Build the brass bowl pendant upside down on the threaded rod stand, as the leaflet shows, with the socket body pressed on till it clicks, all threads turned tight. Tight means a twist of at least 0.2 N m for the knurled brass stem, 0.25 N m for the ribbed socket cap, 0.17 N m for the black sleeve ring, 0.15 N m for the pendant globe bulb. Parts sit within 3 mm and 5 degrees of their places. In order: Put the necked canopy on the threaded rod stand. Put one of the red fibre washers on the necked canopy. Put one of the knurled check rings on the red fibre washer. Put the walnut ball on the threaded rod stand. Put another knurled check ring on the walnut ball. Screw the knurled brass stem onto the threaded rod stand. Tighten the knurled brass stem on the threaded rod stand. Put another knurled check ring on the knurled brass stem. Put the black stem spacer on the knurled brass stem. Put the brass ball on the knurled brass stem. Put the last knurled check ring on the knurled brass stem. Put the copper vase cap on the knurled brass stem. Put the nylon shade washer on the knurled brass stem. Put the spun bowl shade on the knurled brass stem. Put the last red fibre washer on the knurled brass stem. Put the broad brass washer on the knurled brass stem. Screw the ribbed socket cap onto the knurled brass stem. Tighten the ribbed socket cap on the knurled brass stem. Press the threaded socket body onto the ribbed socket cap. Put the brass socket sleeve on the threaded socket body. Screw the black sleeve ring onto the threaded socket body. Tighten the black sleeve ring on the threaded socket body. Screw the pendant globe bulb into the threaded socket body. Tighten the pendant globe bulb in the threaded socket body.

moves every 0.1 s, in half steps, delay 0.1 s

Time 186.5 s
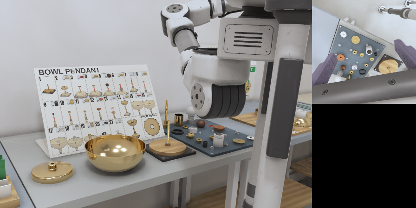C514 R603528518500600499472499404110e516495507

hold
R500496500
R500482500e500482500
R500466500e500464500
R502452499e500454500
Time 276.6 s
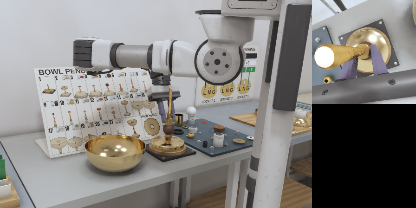C514 R516583519521587456410499457025e456521468

R500502500500526500500
R500502500502528499500
R500502500502522499500
R500502500500514500500e505486511
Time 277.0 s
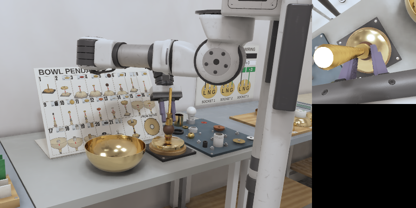C514 R516583519513587453404500474025e457520471

R500500500500494500500e498502496
hold
hold
hold
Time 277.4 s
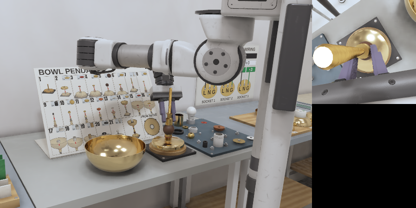C514 R516583519513587453404500473025e457521471

hold
R500500500500510500500e505478511
R500500500500522500500
R500500500500528500500e513470523
R500500500500528500500
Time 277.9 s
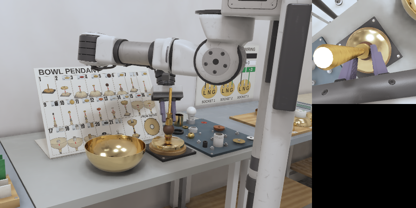C514 R516582519509587452402500482025e458518473

R500500500500518500500
hold
hold
R501500502500516500500
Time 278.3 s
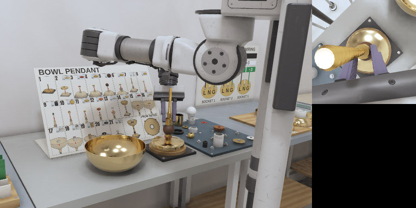C514 R516582519504587451400500492025e460515476

R501500502499530498500e509484516
R501500502499522498500
R501500502500510500500
hold
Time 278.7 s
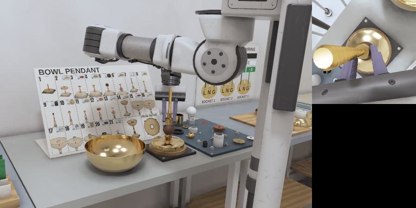C514 R516582519498587451400500505025e461513478

hold
R501500502500508500500
R501500502502518499500
R501500502502522499500
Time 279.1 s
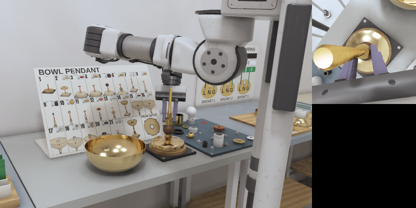C514 R516582519495587451400500510025e461513478

R499500503502524499500
R500500504499524498500
R502500504499522498500
R501500502502514499500
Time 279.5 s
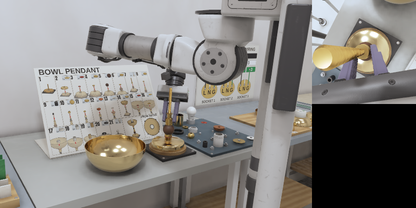C514 R516582519488587452403500525026e463512480

hold
hold
R501500502499502498510
hold
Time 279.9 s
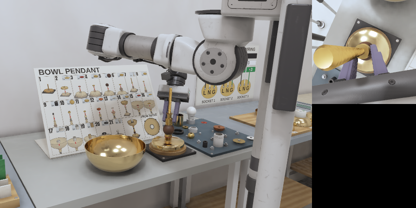C514 R516582519486587453404500529025e463512481

hold
hold
R500496500500500500500e499488498
R499474498e504454498
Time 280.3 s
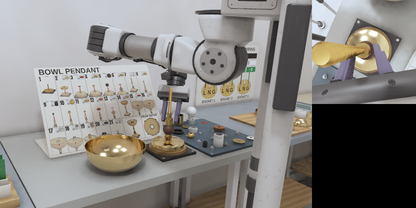C514 R516582519486587453405501530036e463511481

R499446498e507434497
R500418500e504438489
R500402500e505442487
R497396499
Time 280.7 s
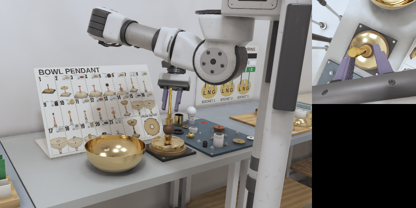C514 R516566519486588454404501530036e464497479

R501400502500500500503
R522436514505504497500
R546480529512508497500
R562526540515510495500
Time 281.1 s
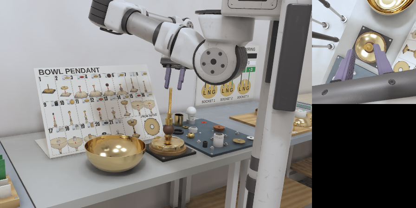C514 R519552521486589457405501532036e466491478

R569556545515512493500
R574568545516512492500
R574570545518512492500e534534550
R574570545518512492500
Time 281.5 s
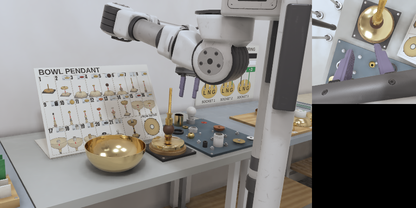C514 R534563531487594469408501540039e472496489

R574570547516512491500
R576570546516512491500
R575570545517512490500
R574568545517512490500
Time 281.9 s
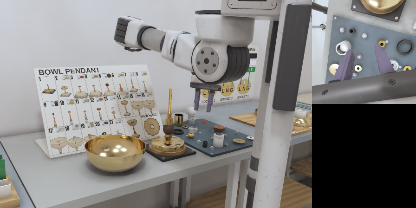C514 R550578541491598481412501548039e480505500

R574568545517512490500
R571570544517512488500
R567568540515510489500
R546560527512508492500
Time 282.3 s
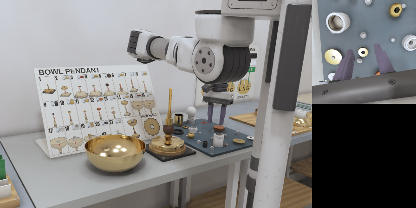C514 R566593550497600492417502556039e490515507

R525550515508506494500
R507530506
hold
R500500500502500499500
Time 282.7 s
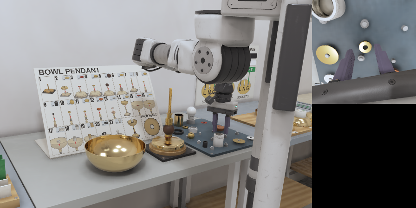C514 R570602553500600497419502559039e494521510

hold
R499502503
R499512503
R499522503502500499500
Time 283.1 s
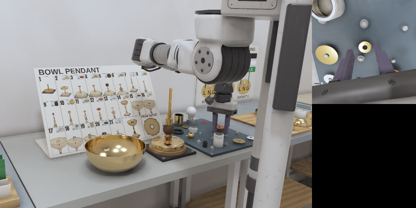C514 R570602554500600498419501559039e494521510

R499524503
R498520501
R500512500
hold
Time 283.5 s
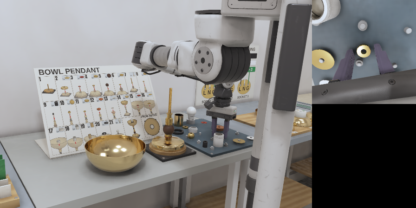C514 R570607554500600498419501559039e494523510

hold
R500500500500500500462
hold
hold
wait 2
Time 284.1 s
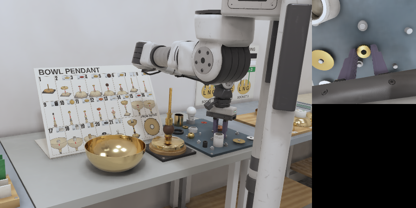C514 R570607554500600499419501559025e494524510

hold
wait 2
R500478500501498502500
R494452496501494502500
R475432485500484500500
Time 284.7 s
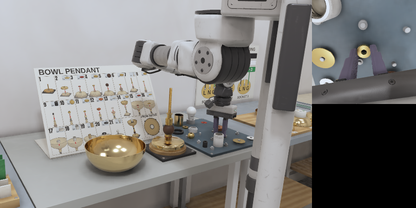C514 R570602554500600499418500558024e493521509

R454422473500472500500
R441420463500466500500
R435422459498464501500
R432424458498464501500
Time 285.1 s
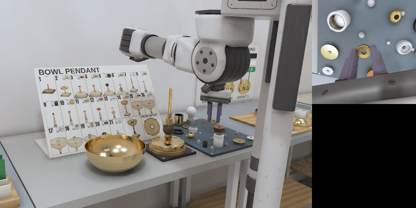C514 R560587547500600500408500540024e484513503

R432424457498466501500
R432424458498466501500
R432424458498464501500
R434424458498464501500
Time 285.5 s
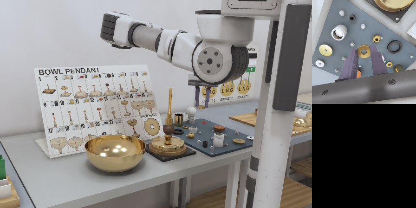C514 R544569537500600499401500511024e469500486

R433424456498466501500
R432426457498466501500
R430428457498464501500
R429438456498466501500
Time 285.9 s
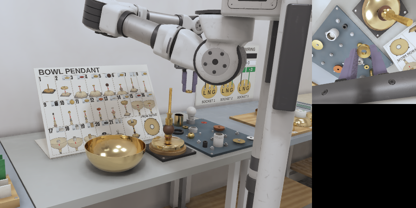C514 R531554529500600499401500488024e462493473

R428454454498468501500
R440482461500474500500
R457506473500480500500
R479512488
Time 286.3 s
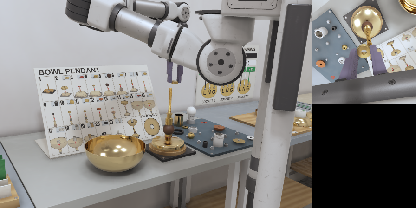C514 R518547520500600499405500467024e456488455

R494506496498496501500
hold
hold
hold
R499502503
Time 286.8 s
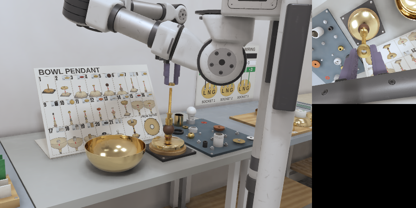C514 R516548519500600498407499464024e455489452

R500506504
R501508502
R500508500
R500508500
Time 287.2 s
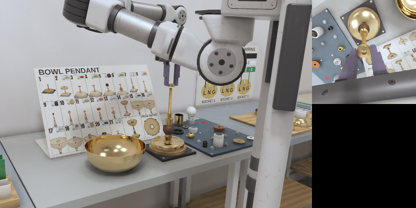C514 R516549520500600498407499464024e455489452

R500510500
R500510500
R500508500
R501508502
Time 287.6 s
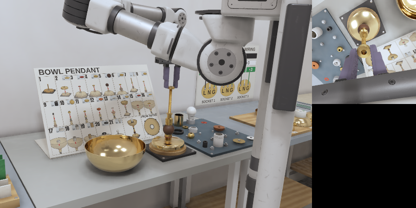C514 R516552520500600498407499464024e455490452

R501508502
hold
R500502500
hold
hold
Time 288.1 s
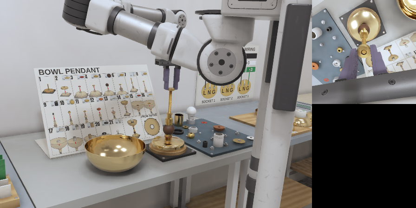C514 R516553520500600498407499464024e455491453

R501526502
R501552502502502499500
R501566502
R501568502500500500512
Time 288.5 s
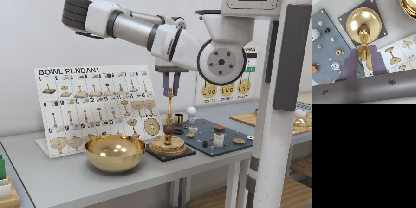C514 R516560520500600499406500465024e454493453

R503560501
R503546501
R501524502
R500508500
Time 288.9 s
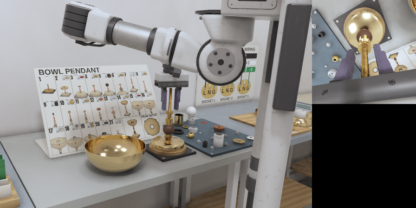C514 R516572520500600498406499465036e453499456

hold
hold
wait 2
R498472501
R498442501
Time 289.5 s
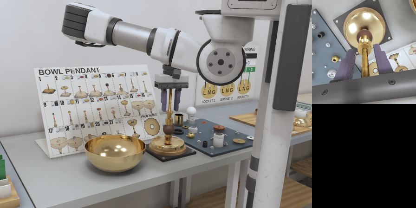C514 R516572520500600498406499465036e453499455

R500418500
R504406498500500500494
R521412503500494500500
R546434510500488500500
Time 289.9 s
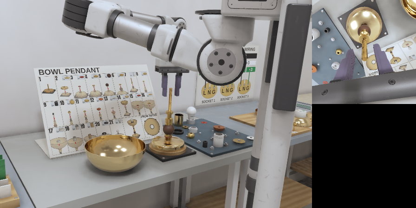C514 R517553520500600499407500464036e455490454

R568488513500484500500
R577538515500482500500e522522578
R570572514500482500500e519544579
R560586512499482498500e521540570
